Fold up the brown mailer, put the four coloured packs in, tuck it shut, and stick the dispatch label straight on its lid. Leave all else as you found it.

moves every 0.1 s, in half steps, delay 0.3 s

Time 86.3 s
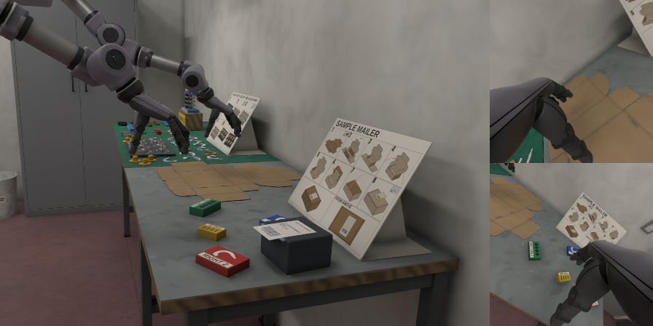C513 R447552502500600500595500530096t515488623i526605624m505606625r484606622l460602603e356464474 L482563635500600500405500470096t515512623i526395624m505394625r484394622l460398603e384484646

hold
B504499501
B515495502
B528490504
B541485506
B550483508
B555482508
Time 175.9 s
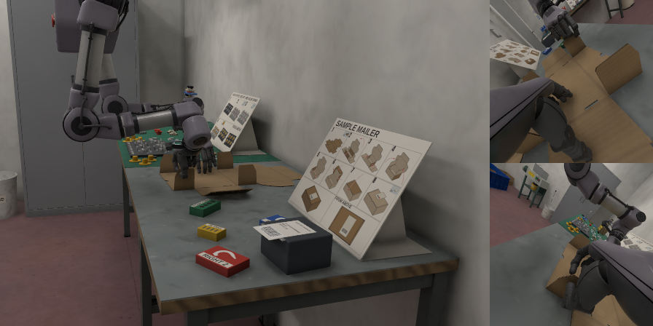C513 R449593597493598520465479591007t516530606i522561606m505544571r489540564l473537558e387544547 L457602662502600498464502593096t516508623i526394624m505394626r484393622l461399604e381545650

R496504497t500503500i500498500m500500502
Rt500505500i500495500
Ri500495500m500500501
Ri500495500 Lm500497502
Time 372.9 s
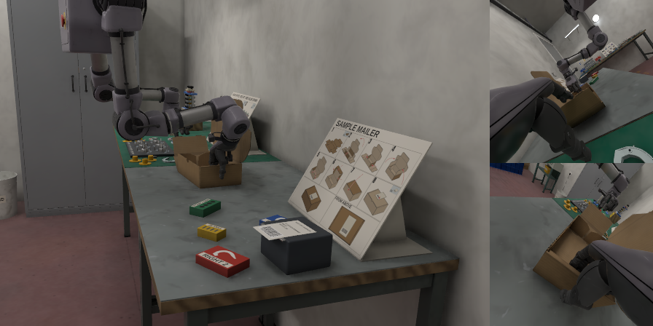C513 R480594609502600502456499590032t515523624i523570625m505570625r489539565l473537559e416545564 L436581699525582448465558574092t515506624i525401627m505397625r489460566l473463560e359530698

Rr500502506 L533488422486500496500t500495500i499508500m500506500
L533478422490500496500i499505500m500505500
L530476430498500500500t500497500i500505500m500504500
Rr500501507 L527476435506500503500t500496500i500502500m500503500
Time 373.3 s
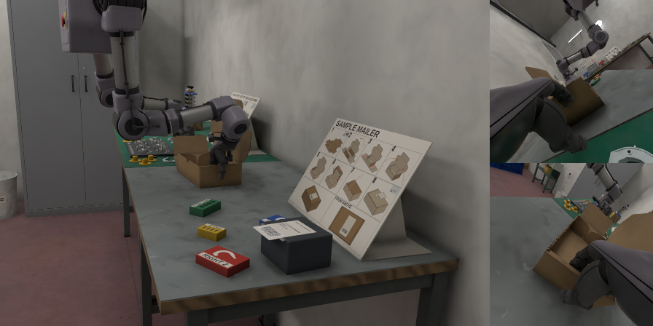C513 R480594609502600502456499590032t515523624i523570625m505570625r489539565l473537559e416545564 L441588690528576441468565569068t515493624i525409625m505411625r489460566l473463560e365535692

L526482439512500504500t501486499i500506500m500506499r500500497l500500498
L524488441515500507500t500501500i500501500m500501500r500501500l500499500
L521496445521500509500t500504500m500499500r500500501l500500501
L520504451524500512500i500497500l500500501
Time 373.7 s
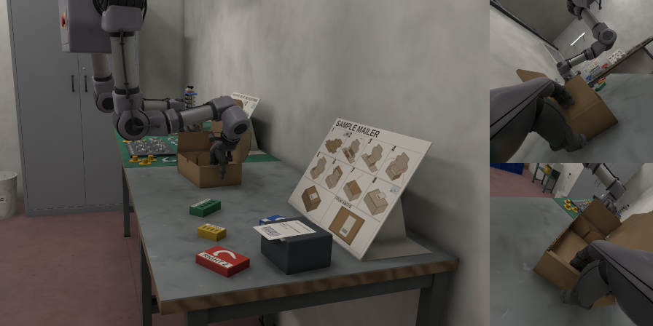C513 R480594609502600502456499590032t515523624i523570625m505570625r489540565l473537559e416545564 L447583676528574439468567567059t515490624i524416625m505417625r489460566l473463560e364539682

L517510456530500513500
Rr500500508 L514516462532500515500i500496500
L511522469532500515500m500498501
L508526477530500515500i500499500
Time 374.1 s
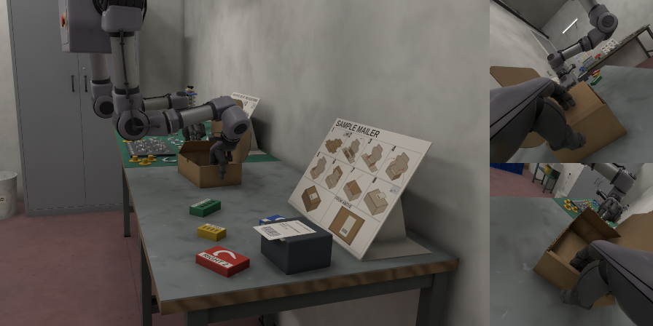C513 R480594609502600502456499590032t515523624i523570625m505570625r489540565l473537559e416545564 L453582664522585451464553576055t515489624i524420625m505418625r489460566l473462560e366544670

L504530486526500512500i500501500m500498501
L501528492519502509500
L499518496511502506500
hold
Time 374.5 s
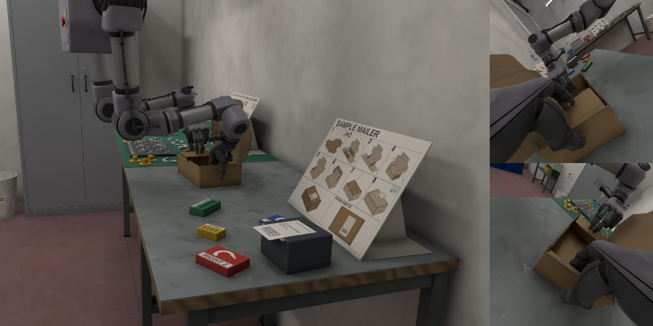C513 R480594609502600502456499590032t515523624i523570625m505570625r489539565l473537559e416545564 L456586658513595472459531586058t515489624i524416625m505417625r489460566l473462560e374546653

Rr500501507
hold
L496502501502500500500t500498500i500502500
L496504501504500503500t500495500i500505500
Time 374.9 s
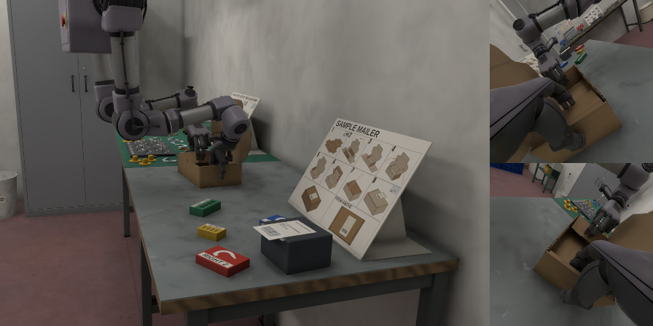C513 R480594609502600502456499590032t515523624i523570625m505570625r489539566l473537559e416545564 L456590657509598480458521588058t515489624i524417625m505416625r489460566l473462560e378546647

L496506499506500503500t500495500
L496506499506500503500t500495500i500499500
L496506501506500503500t500494500i500503500m500504499r500500499
L496508501506500503500i500504500r500500498l500500499
L498508500506500503500t500495500i500506500m500506499r500500498l500500498
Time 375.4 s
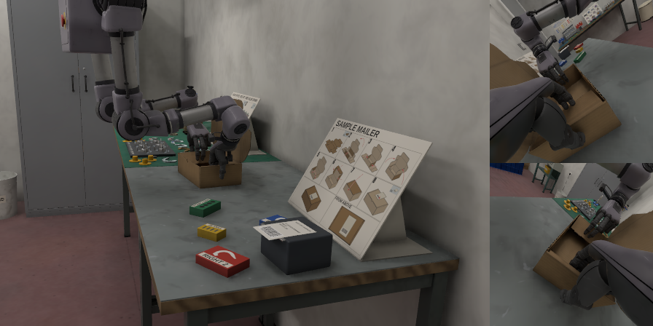C513 R480594609502600502456499590032t515523624i523570625m505570625r489539566l473537559e416545564 L456590658508598483458519589054t515486624i524419625m505416626r489460566l473462560e378546646

L496506501i500506500r500500498
L495504505500500500500t501494499
L493504507i500505499m500503500l500500499
L493504507498500500500t501495499i500506499m500504500r500500499
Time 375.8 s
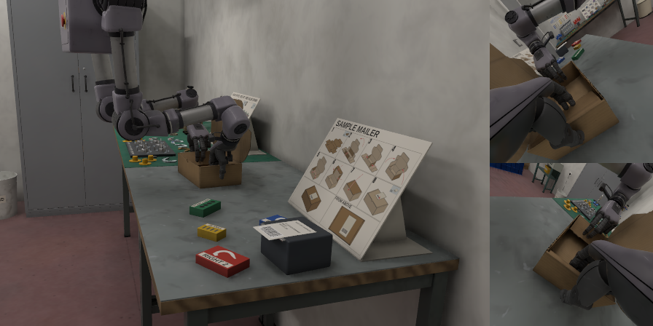C513 R480594609502600502456499590032t515523624i523570625m505570625r489539566l473537559e416545564 L456591658506599486458515589050t515483624i524419625m505418625r489460565l473462559e379545644

L493504507496500497500t500496500
Rr500501506 L492502509492500497500i500506500m500504500
L492502509488500496500t500497500
L494504511487500494500t500496500m500504500
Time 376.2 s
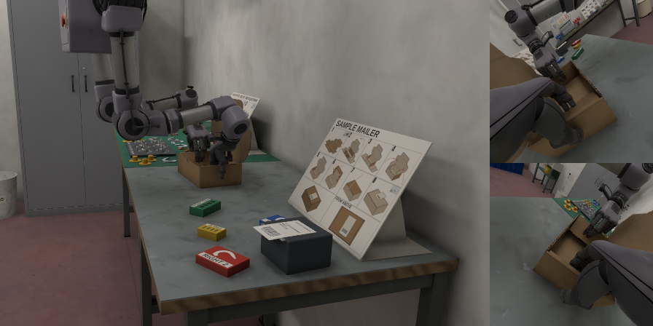C513 R480594609502600502456499590032t515523624i523570625m505570625r489539566l473537559e416545564 L456592659506599486458515589043t515480624i523422625m505420625r489460563l473462557e378546645

L494504511485500493500t500496499i500505499m500504499
L492502513485500493500
L492502513483500491500
L492504513481500491500
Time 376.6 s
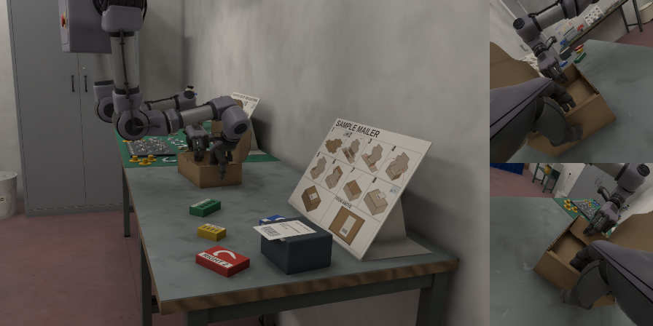C513 R480594609502600502456499590032t515523624i523570625m505570625r489540565l473537559e416545564 L455592660510597478458524588037t515476624i523424625m505423625r489460563l473462557e375546651

L492504513479500491500
L492504513479500491500
L492506511479500491500
L492506509479500491500t500499500i500506499
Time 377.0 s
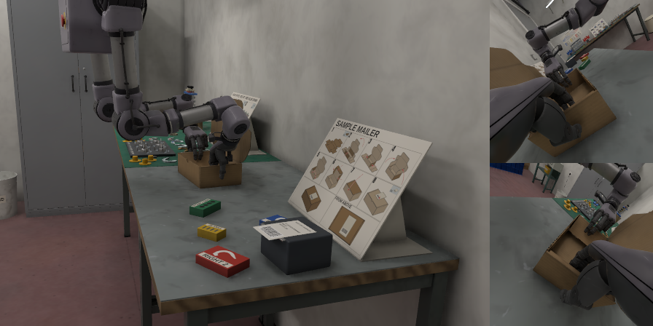C513 R480594609502600502456499590032t515523624i523570625m505570625r489540565l473537559e416545564 L454592661515593466460537584033t515473623i523424625m505424625r489460563l473462557e372546660

L492506509477500490500t500498500m500504500
L494504509479500491500t500496499i499508499m500506499r500500499l500499499
L494502509487498494500t500495499i499509499
L495502507t500495499i499510499m500507498r500499499
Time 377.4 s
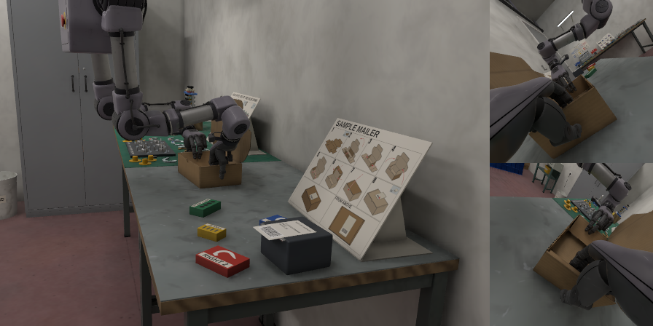C513 R480594609502600502456499590032t515523624i523570625m505570625r489540565l473537559e416545564 L454593662522585452464552577034t515472623i523424625m505423625r489460563l473462557e370544667

Lt501495499i499510499m500507498l500500499
Lt501495499i499510499m500508498
Lt501493498i499510498m500508498r500500499
R496500501500500500500 L496500501t501492498i499511498m500508498
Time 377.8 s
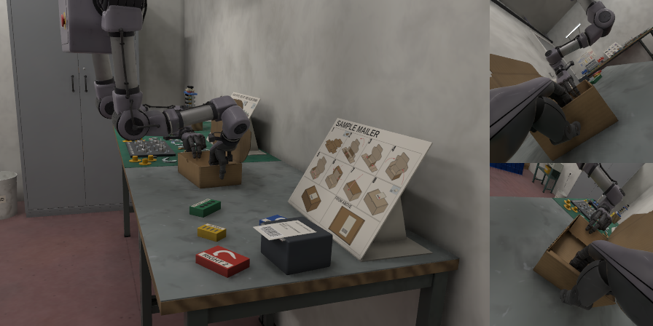C513 R480594609502600502456499590032t515523624i523570625m505570625r489540565l473537559e416545564 L454593663526579444466562571027t515468622i523426625m505425625r489459562l473461556e371544670

Lt501491498i499510498m500508498l500500499
Lt501490497i499509498r500500499
R500506500r500500503 L502500500t501488496i499509498m500507498
Lt501486495i499510498m500507498
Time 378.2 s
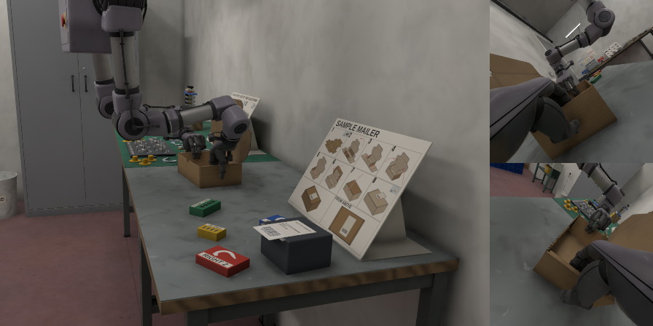C513 R480593608503600503456499590032t515523624i523570625m505570625r489540569l473537559e416545564 L454593663526579444466561571019t516465622i522431625m505430624r488459561l473462555e371544670

Rr500500502 Lt501485495m500508498
R498512500497500504500 L502500500t502484494i499511497r500499499l500499499
R494520499497500506500r500501500 L504500503498500498500t502482493i499512496m500509497
R492522499497500506500r500500501 L504500503t502481493i499513497m500510497
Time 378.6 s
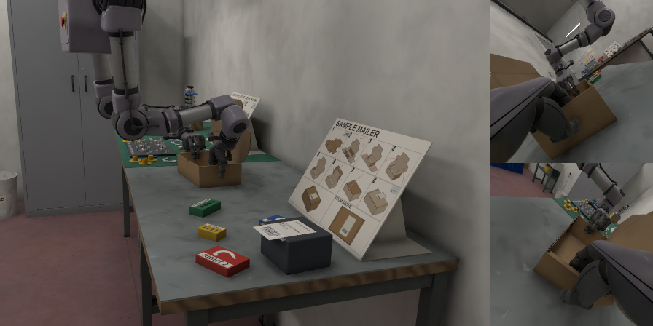C513 R479593609503600503456499590032t515523624i523570625m505570625r489540570l473537559e416545564 L453593663526579444466561571016t515464622i522433625m505433624r488459560l473462554e371544670

R492520497497500506500r500500501 Lt502480492i499514496m500511496r500500499
Lt502479492m500512496l500500499
Rr500500504 L498500500t503478491i499516495m500513495
Lt503477490r500500499
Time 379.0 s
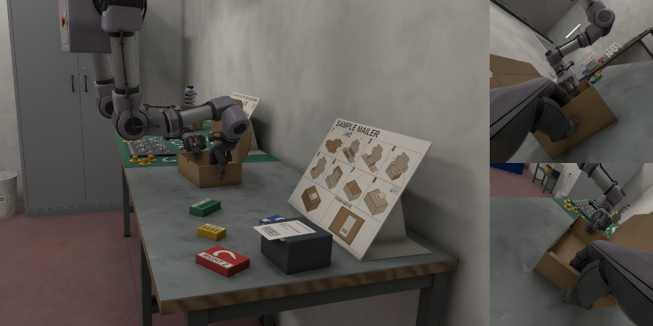C513 R479594609502600502456499590032t515523624i523570625m505570625r489540565l473537559e416545564 L454593663526579444467562571015t515463622i522434626m505433625r488458559l472461553e371543671

L498498498508500503500
Rr500499505 L501494494521500509500t503475488i499517494m500514494
Rr500499506 L501494492528500515500
L501494492532500515500t504472487i499519494m500515494r500499499l500500499
Rr500500507 L501496492532500515500t504471485
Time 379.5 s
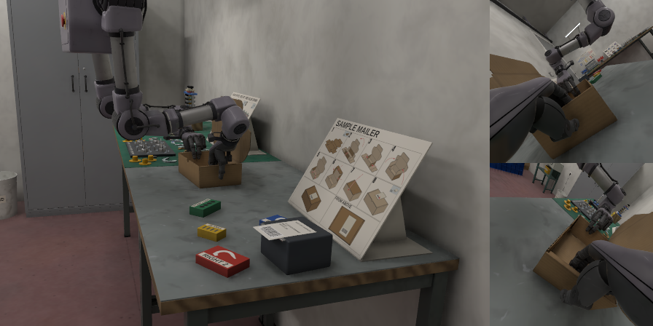C513 R479594609501600502456499590032t515523624i523570625m505570625r489540564l473537559e416545565 L454593663526579445466561572014t515463622i522434626m505433625r488458558l472461553e371544670

L501500492530500513500t505470485m500515494l500499499
L501504492532500513500t505468484i499518494
L501506492532500515500t506467483
Rr500500507 L499508492524500512500
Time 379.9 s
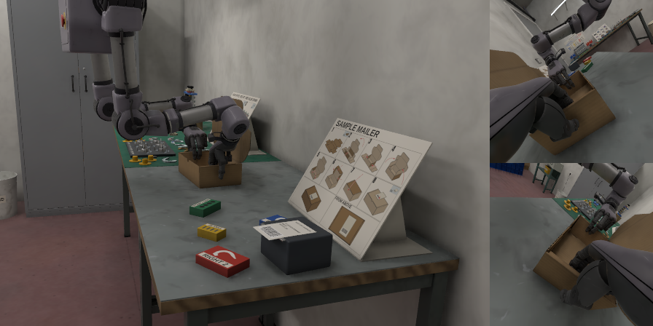C513 R479594609501600502456499590032t515523624i523570625m505570625r489540564l473537559e416545565 L454592663517591463461541583012t515463622i522436625m505436624r488457557l472461552e371545661

L499508496
Lt506465481m500512496r500500499
L496508499502500502500
Rr500500507
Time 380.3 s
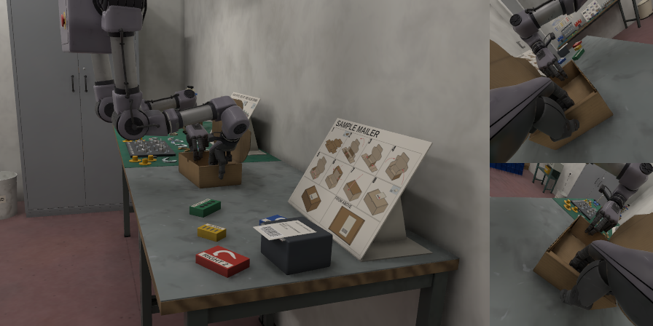C513 R479594609502600502456499590032t515523624i523570625m505570625r489540565l473537559e416545564 L455592663508598484458518589011t515464623i522438625m505437623r488457557l472460551e377546650

hold
Lt504474488i499512496m500507499l500500499
Rr500501507 L496510497504500503500t503479491i499509497m500504500
Lt503483493i500507498m500502500
L496512497504502503500t502486495i500505499m500501501
L496514497506502503500t502488496i500505499
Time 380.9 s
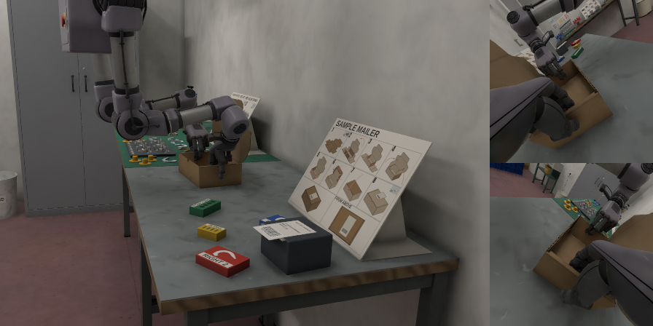C513 R479594609502600502456499590032t515523624i523570625m505570625r489539565l473537559e416545564 L455592662507599487458515589012t515464623i522438625m505437623r488457556l472460551e377546649

L497518495507500505500t502490497i500505499m500502500
L497520495509500506500t501492497
L497520495509500506500t501493498i500505499m500502499
L495518495509500506500
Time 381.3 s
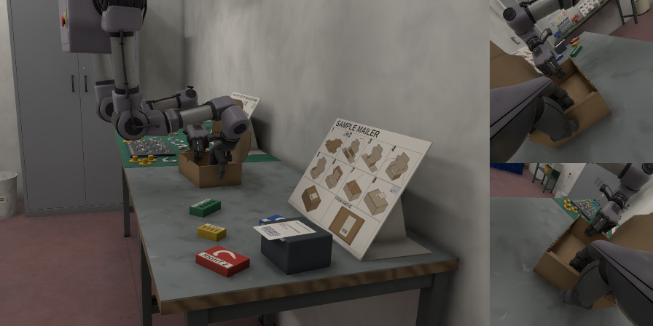C513 R479594609502600502456499590032t515523624i523570625m505570625r489539565l473537559e416545564 L455592663506599489458512590014t515464623i522436625m505435625r488457556l472460550e378546647

L495518495509502506500t501493498m500502500
hold
Rr500501506 L494514497504500503500
L492512499502500502500
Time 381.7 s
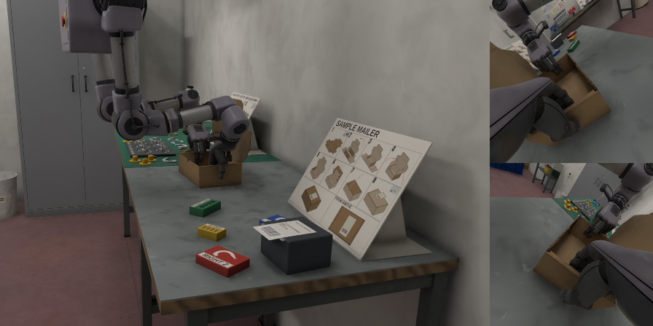C513 R479594609502600502456499590032t515523624i523570625m505570625r489539566l473537559e416545564 L455594662503600496457505590016t515465623i522434626m505434625r488457556l472460550e380545643

hold
Rr500501506 Lt501493498
L494516499i500506499
L494520499
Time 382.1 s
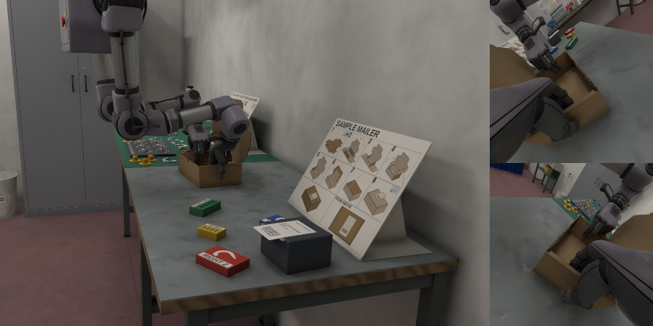C513 R479594609502600502456499590032t515523624i523570625m505570625r489539566l473537559e416545564 L455594662501600499457502590017t515466623i522434626m505433626r488457556l472460550e381545641

L492520499
hold
Lt500494499i499507498m500505498
hold
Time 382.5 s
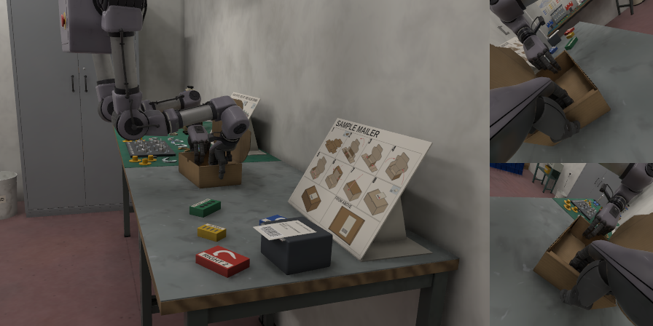C513 R479594609502600502456499590032t515523624i523570625m505570625r489540565l473537559e416545564 L455595662502600499457502590018t515466623i522434626m505433626r488457555l472460550e382545642

hold
L492510501496500501500t502482494i499511497m500509497r500501503l500501502
L489498502488500498500t504470487i499518495m500515494
L489492504485500495500t505464482i498521493m500518492r500500502l500500501
L491490505485500495500i498521492
L493492505488500496500t506464482i498521492r500500499l500499499
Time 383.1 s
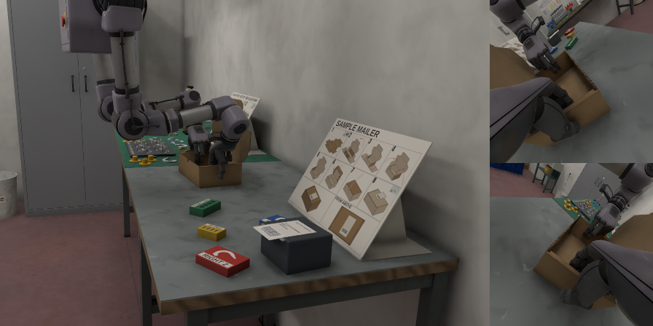C513 R479594609502600502456499590032t515523624i523570625m505570625r489540566l473537559e416545564 L455595662502600498457503590018t515467624i522435625m505434625r488457555l472460551e381545642

L495498505490500496500
L495502505492500499500t506464481
L495502505492500499500
hold
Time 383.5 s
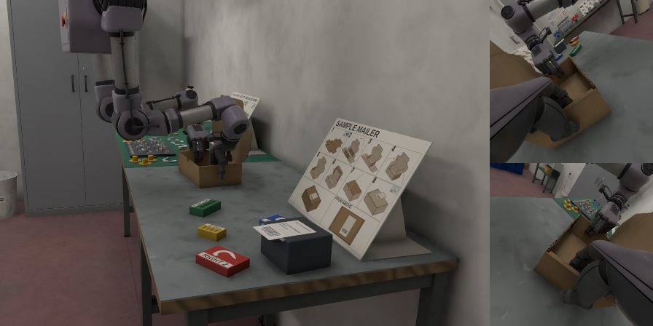C513 R479594609502600502456499590032t515523624i523570625m505570625r489540566l473537559e416545564 L455593662506599489458513590015t514466624i522436626m505436625r488456557l472460552e378546647

hold
R492520497
L493500503500498502500t505471487i499517494m500513495
L494502501504498503500t504477491i499514496m500510497
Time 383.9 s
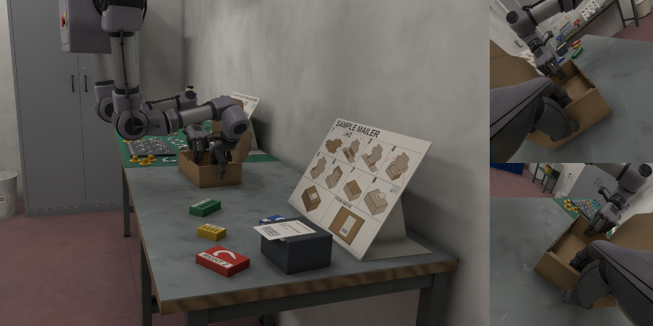C513 R479594609502600502456499590032t515523624i523570625m505570625r489540566l473537559e416545564 L455593662508599485459517589015t514466624i522436626m505436625r488456557l472460551e377546650

L496504501505500505500t504481493i499512496m500508497
Rr500500505 L496506501505500505500t503484495i499510497m500507498
L496508499505500505500t503487496i499509497m500506498
L494512499507500505500t502488496m500505498
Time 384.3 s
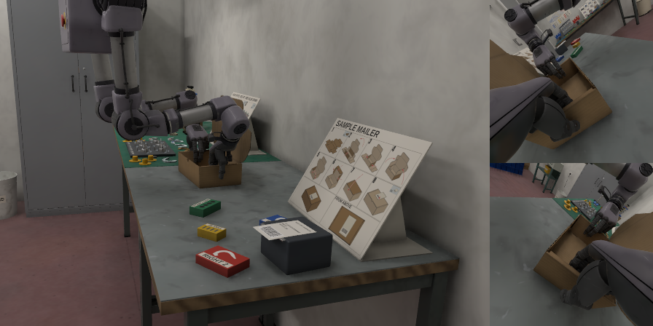C513 R479594609502600502456499590032t515523624i523570625m505570625r489540565l473537559e416545564 L455593662507599488458514590015t515466624i522435626m505435625r488456556l472460551e377546648

L496512499507500505500t502489497i499508498m500504499
Rr500500506 L496512499509500506500t502490497i499507498
L494514499509500506500m500503500
L494516499509500506500t502490497
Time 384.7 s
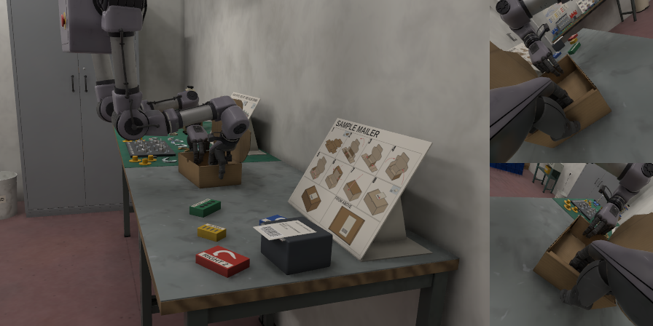C513 R479594609502600502456499590032t515523624i523570625m505570625r489540565l473537559e416545564 L455594662504600492457509590016t515466624i522435626m505435625r488457556l472460551e379546646

Lt502491497
Li499507499m500504499
L492514501502502502500t501491497
hold
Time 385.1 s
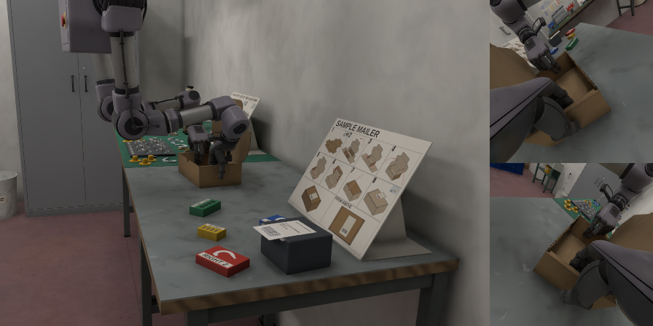C513 R479594609502600502456499590032t515523624i523570625m505570625r489540565l473537559e416545564 L455595662501600498457503590017t516467624i522435625m505434626r488457556l472460551e381545642

Rr500499506
hold
L492518501
L492520501
L492520501t500492498m500505498
Rr500500506
L492520501
